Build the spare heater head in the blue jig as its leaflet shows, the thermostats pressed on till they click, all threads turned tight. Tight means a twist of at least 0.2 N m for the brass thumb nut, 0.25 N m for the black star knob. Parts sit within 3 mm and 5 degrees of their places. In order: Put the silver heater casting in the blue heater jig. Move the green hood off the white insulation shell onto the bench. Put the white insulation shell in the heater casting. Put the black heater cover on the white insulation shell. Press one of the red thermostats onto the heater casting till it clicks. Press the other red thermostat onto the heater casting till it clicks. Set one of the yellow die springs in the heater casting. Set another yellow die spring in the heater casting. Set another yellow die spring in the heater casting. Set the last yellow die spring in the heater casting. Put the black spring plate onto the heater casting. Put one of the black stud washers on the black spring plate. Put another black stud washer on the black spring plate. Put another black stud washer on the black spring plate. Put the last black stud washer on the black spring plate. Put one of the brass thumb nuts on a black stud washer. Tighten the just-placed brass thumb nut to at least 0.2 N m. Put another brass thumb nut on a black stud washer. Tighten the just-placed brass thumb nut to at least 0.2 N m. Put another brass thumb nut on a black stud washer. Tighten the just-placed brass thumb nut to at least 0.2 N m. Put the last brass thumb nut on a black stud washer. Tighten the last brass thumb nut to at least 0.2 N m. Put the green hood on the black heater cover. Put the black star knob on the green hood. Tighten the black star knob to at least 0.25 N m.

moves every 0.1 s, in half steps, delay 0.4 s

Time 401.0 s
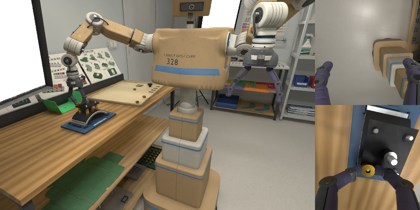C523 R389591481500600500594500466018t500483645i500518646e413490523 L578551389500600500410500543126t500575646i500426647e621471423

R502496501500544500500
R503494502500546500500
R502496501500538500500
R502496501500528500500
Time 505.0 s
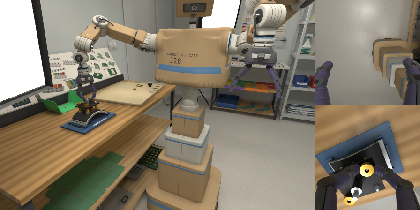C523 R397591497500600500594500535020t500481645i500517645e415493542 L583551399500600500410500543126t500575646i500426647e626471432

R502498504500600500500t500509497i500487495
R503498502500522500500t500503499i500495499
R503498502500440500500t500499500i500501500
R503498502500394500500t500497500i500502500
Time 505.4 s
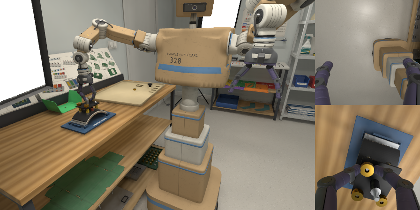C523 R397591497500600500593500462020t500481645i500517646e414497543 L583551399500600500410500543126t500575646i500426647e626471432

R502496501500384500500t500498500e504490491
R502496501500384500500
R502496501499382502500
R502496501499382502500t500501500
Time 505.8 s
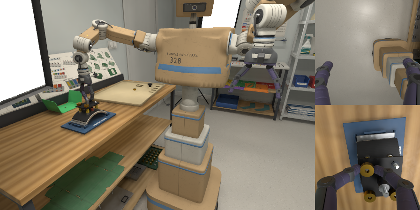C523 R397591497500600501596500472024t500479645i500519646e414496542 L583551399500600500410500543126t500575646i500426647e626471432

R502496501500382500500
R503496502500384500500
R503496502500400500500i500498501
R502496501499476502500t500504499i500494499
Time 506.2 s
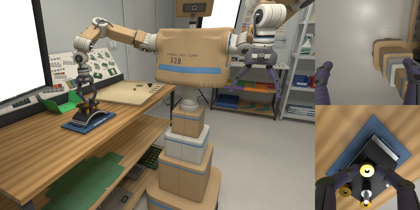C523 R397591497500600500590500543025t500478645i500520646e415493542 L583551399500600500410500543126t500575646i500426647e626471432

R503496500500558500500t500509498i500487496
R503498502500606500500t500512496i500482493e491522506
R502498501500616500500
R502498501500618500500t500513496i500482493
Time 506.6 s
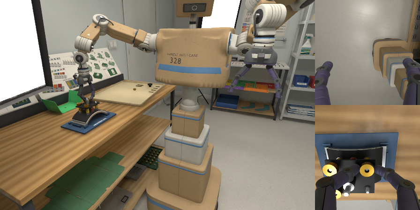C523 R397591497500600500538500592024t500478646i500519646e417490540 L583551399500600500410500543126t500575646i500426647e626471432

R502496501500616500500
R503496502500616500500t500512496
R503498502500616500500
R503498502500616500500
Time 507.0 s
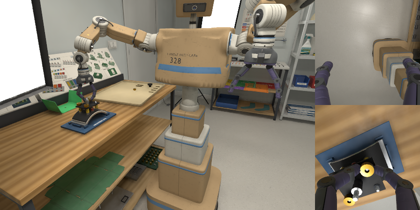C523 R397591497500600500590500544020t500481645i500517646e415494542 L583551399500600500410500543126t500575646i500426647e626471432

R503498502500610500500
R503498502500572500500
R503496502500530500500
hold
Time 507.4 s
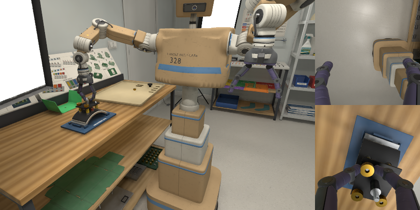C523 R397591497500600500593500464019t500481646i500517646e414497543 L583551399500600500410500543126t500575646i500426647e626471432

hold
R503498502500454500500t500509497i500486495e499504494
R503496502500408500500t500503499i500495499
R503496502500386500500t500499500i500501500
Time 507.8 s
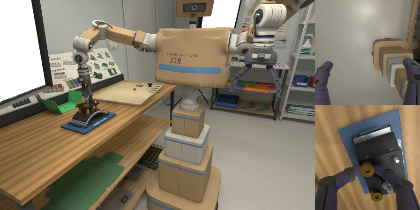C523 R397591497500600500570500428019t500481646i500517646e414497543 L583551399500600500410500543126t500575646i500426647e626471432

R502496501500384500500t500497500i500503500
R502498501500384500500
R502496501500384500500
R502496501499382502500i500501500
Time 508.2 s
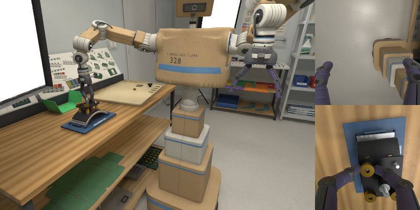C523 R397591497500600500593500463021t500480646i500518646e414496543 L583551399500600500410500543126t500575646i500426647e626471432

R502496501499384502500i500502500
R502496501500386500500t500499500e506488489
R503496502500402500500t500504500i500497500
R502496501500476500500t500503500i500494499
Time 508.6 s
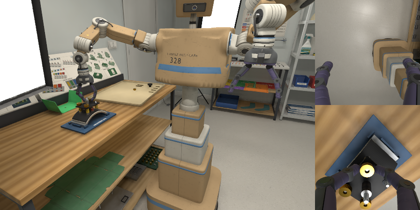C523 R397591497500600500585500553026t500478646i500521646e415493541 L583551399500600500410500543126t500575646i500426647e626471432

R502496501500558500500t500503500i500496500
R503498502500608500500t500502499i500496499
R502496501499616502500t500508497i500489496
R502498501500618500500t500512495i500482493
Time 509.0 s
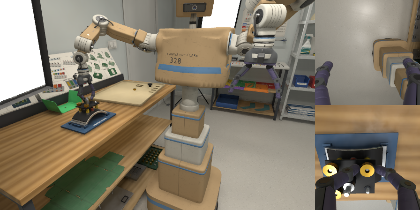C523 R397591497500600500542500591023t500480646i500520646e416491540 L583551399500600500410500543126t500575646i500426647e626471432

R502496501500618500500
R503496502500616500500t500512496i500482493
R503496502500616500500
R502496501500614500500e494518501
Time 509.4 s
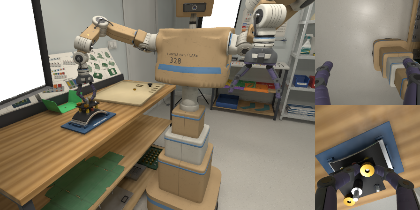C523 R397591497500600500590500544021t500481645i500518646e415494542 L583551399500600500410500543126t500575646i500426647e626471432

R502496501500602500500t500509497i500487495
R502496501500526500500t500503499i500495499
R503496502500440500500t500499500i500501500
R503496502500392500500t500497500i500502500
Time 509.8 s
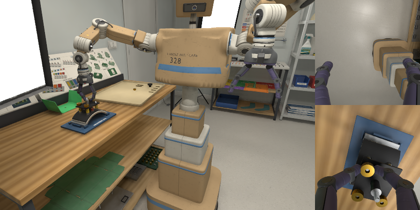C523 R397591497500600500589500454020t500482645i500518646e414497543 L583551399500600500410500543126t500575646i500426647e626471432

R502496501500384500500
R502496501500384500500e504490491
R502496501499382502500
R503498502499382502500t500501500
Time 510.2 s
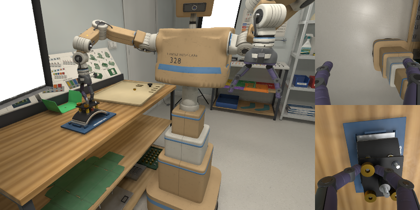C523 R397591497500600500593500462023t500480645i500520646e414496543 L583551399500600500410500543126t500575646i500426647e626471432

R503496502500384500500
R503496502500382500500t500499500i500501500
R503496500500398500500t500500501i500497501
R503496500500478500500t500503499i500496499
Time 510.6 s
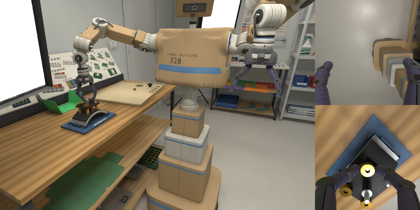C523 R397591497500600500585500552025t500479645i500521646e415494542 L583551399500600500410500543126t500575646i500426647e626471432

R503496502500562500500t500508498i500489497
R503498502499606502500t500512496i500482493
R502498501499616502500t500512496i500482493
R502498501500618500500t500512496i500482493e492522504
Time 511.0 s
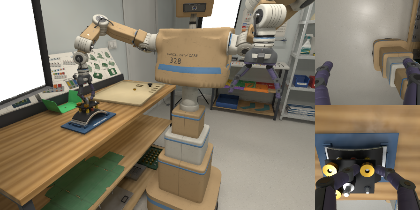C523 R397591497500600500538500593025t500478646i500520647e416491540 L583551399500600500410500543126t500575646i500426647e626471432

R502496501500616500500t500512496
R502496501500618500500
R502498501500618500500
R503498502500618500500
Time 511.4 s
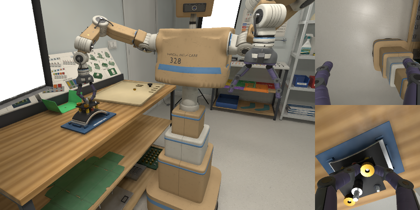C523 R397591497500600500590500544020t500481645i500518646e415494542 L583551399500600500410500543126t500575646i500426647e626471432

R503496502500600500500t500509497i500486495
R503498502500524500500t500503499i500495499
R502498501500440500500t500499500i500501500
R502496501500394500500t500497500i500503500e502494491
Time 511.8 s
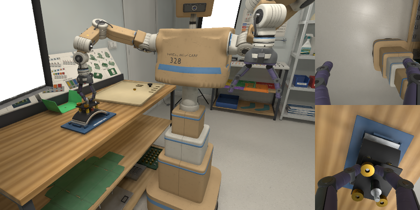C523 R397591497500600500588500453020t500481645i500518646e414497543 L583551399500600500410500543126t500575646i500426647e626471432

R503496502500384500500
R503498502500384500500
R502498501500386500500
R502496501500384500500i500501500
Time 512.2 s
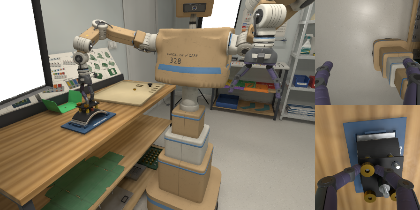C523 R397591497500600500593500463022t500480646i500519646e414496543 L583551399500600500410500543126t500575646i500426647e626471432

R502496501499384502500t500499500
R503496502499384502500
R503496502500400500500t500504501i500496501
R502496501500476500500t500503500i500495499e499502494
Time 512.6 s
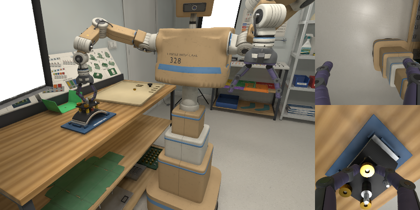C523 R397591497500600500590500544026t500478646i500521646e415493541 L583551399500600500410500543126t500575646i500426647e626471432

R502496501500560500500t500503500i500496500
R503498502500606500500t500504498i500495498
R502498501500616500500t500509497i500488496
R502496501500616500500t500514495i500481493
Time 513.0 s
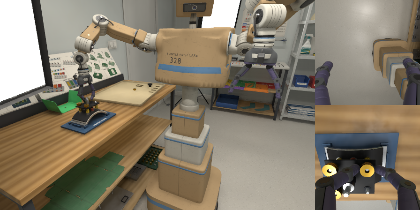C523 R397591497500600500542500591023t500480646i500520647e416491540 L583551399500600500410500543126t500575646i500426647e626471432

R502496501500614500500
R503496502500618500500i500481493
R504496501500618500500
R503496500500618500500e494520501
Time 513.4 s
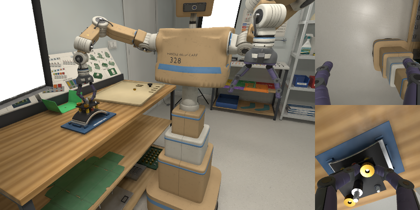C523 R397591497500600500594500535021t500481646i500519646e415494542 L583551399500600500410500543126t500575646i500426647e626471432

R502496501500608500500
R502496501500572500500
hold
hold
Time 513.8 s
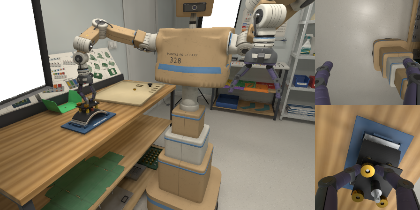C523 R397591497500600500593500463020t500481646i500518646e414497543 L583551399500600500410500543126t500575646i500426647e626471432

hold
R502496501499454502500t500506498i500490497
R502496501499408502500t500499500i500499500
R502496501500386500500t500498500i500502500
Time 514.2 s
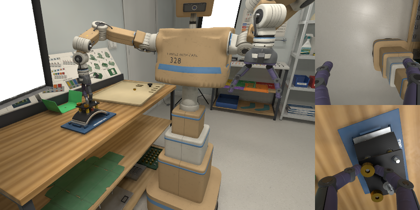C523 R397591497500600500570500429020t500481646i500518646e413499543 L583551399500600500410500543126t500575646i500426647e626471432

R503496502502384501500t500497500i500503500
R503496502499384502500
R503496502500384500500e504490491
R502496501500382500500
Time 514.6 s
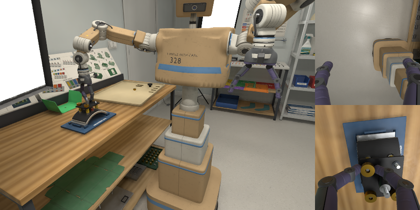C523 R397591497500600500593500463022t500480646i500519647e414497543 L583551399500600500410500543126t500575646i500426647e626471432

R502496501500384500500t500499500
R502494501499386502500i500501500
R503494502499398502500t500504500i500496500
R503496502500476500500t500504499i500494498
